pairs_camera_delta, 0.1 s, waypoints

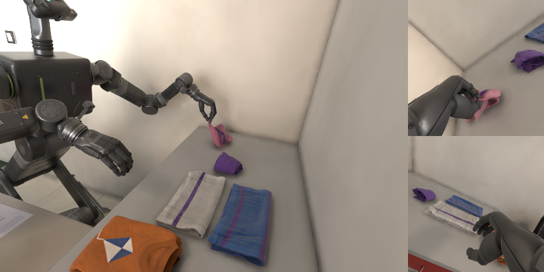R -247 89 657, 28 80 53, 92 -6 -40, 40, tips 15 19 124, 21 74 125, 4 74 125, -13 75 122, -28 76 110. L 22 -88 1131, 10 93 36, -98 3 20, 0, tips 17 -45 123, 21 -60 126, 4 -52 123, -13 -52 122, -28 -54 109. Base. Camera 1304, 9 -91 -40

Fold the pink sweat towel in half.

R: position x=+3 y=-5 z=-2 rotation rx=+0.5 ry=+0.0 rz=+0.0 grip=-1 thumb thumb_x=+0 thumb_y=+1 thumb_z=+0 index index_x=+0 index_y=+0 index_z=+0 middle middle_x=+0 middle_y=+0 middle_z=+0 ring ring_x=+0 ring_y=+0 ring_z=+0 little little_x=+1 little_y=-2 little_z=+0 | L: position x=+8 y=-25 z=-16 rotation rx=+0.2 ry=-0.6 rz=+0.6 grip=+1 thumb thumb_x=+1 thumb_y=-17 thumb_z=-7 index index_x=-1 index_y=+16 index_z=-6 middle middle_x=+0 middle_y=+0 middle_z=+0 ring ring_x=+0 ring_y=-1 ring_z=+0 little little_x=+0 little_y=+0 little_z=+0
